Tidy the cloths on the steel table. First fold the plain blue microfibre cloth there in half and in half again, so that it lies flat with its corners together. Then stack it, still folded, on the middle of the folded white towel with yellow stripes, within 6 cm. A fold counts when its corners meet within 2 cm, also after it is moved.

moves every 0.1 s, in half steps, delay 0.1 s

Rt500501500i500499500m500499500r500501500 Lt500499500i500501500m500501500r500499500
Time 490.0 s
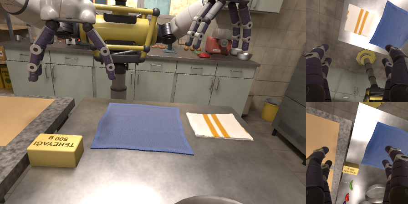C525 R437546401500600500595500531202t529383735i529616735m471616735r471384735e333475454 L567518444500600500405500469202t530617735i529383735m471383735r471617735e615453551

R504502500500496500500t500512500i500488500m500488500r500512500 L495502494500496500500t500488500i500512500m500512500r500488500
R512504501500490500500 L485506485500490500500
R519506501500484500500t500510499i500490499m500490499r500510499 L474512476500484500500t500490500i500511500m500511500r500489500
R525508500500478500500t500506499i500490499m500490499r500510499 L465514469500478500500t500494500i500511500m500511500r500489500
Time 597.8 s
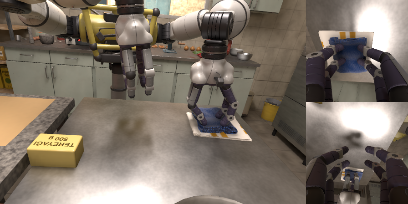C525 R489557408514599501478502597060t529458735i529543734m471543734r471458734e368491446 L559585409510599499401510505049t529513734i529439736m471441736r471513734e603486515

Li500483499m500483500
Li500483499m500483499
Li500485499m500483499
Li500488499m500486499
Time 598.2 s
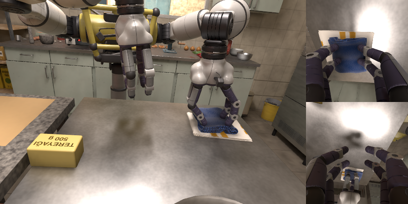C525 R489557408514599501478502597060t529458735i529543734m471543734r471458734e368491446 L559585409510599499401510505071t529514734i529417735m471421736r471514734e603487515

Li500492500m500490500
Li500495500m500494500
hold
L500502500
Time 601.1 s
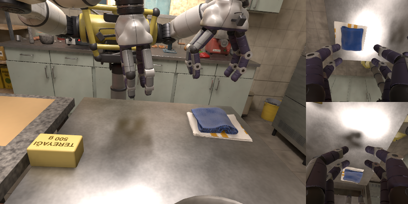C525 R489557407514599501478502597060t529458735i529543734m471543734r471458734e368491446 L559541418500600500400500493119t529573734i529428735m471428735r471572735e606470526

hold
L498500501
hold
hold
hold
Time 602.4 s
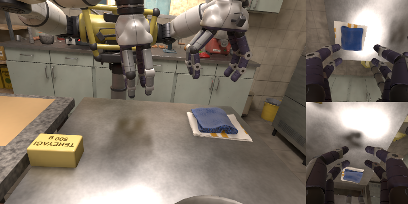C525 R490557408514599501478502597060t529458735i529543734m471543734r471458734e368491446 L559541418500600500400500493119t529573734i529428735m471428735r471572735e605470525

done
